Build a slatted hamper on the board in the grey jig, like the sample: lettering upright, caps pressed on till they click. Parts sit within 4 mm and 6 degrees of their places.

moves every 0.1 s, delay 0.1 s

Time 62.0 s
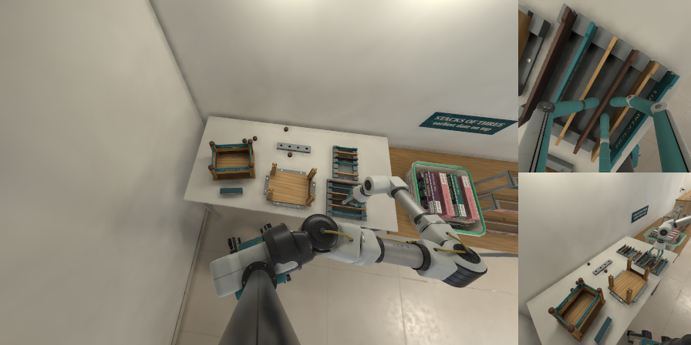C567 R628772321500600500485500401021t500483700i515508699m485509699e638652245

Rt500505500i497498500m504498500
Rt500505500i497498500m504498500
Rt500505500i497498500m504497500
Rt500500499i496498500m504497500
Rt500499499i496497500m499500500
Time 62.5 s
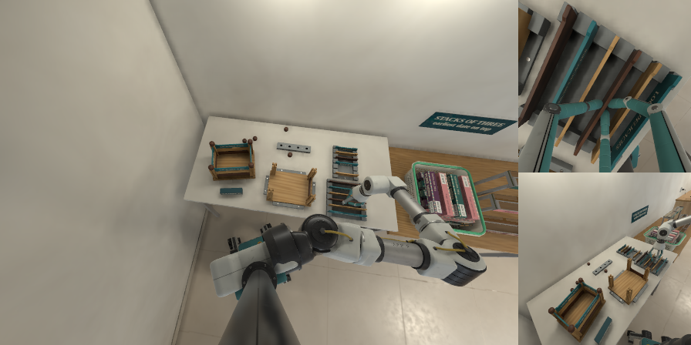C567 R627773321500600500486500401009t500490700i510506700m491506700e638652246

Ri496497500
R499498500i496497500
R499492500i495496500m499500500
R498483500t500504499i495496498m506496498
R498468500t500510496i488492493m514492494e497495487
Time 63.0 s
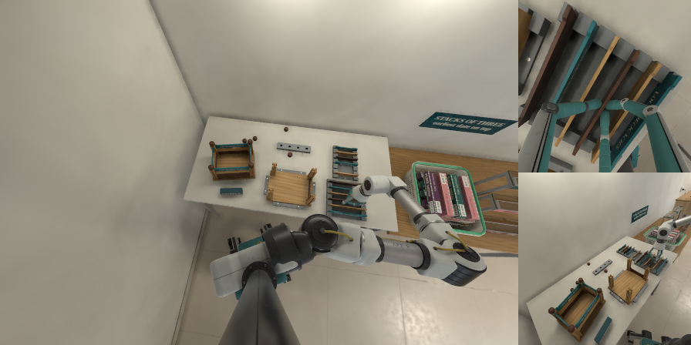C567 R627772321500600500486500401007t500488699i505504701m490506700e638651245

R496454500t500516494i482488489m520488491e496491484
R489440500t500516494i482488490e495488481
R479431500e495484483
R461438500m517490492e497487492
R445450501500500499500e500492503
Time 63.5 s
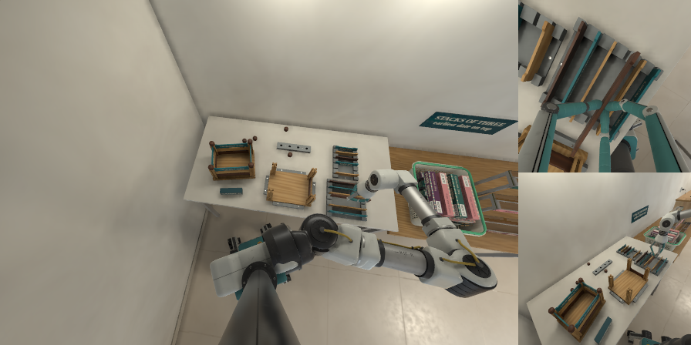C567 R624753321500600501486500401001t500490699i503503699m495503698e636647239

R431462502
R424468503501500500500
R420471503e508503534
R419471503e509506545
R419471503e509509558
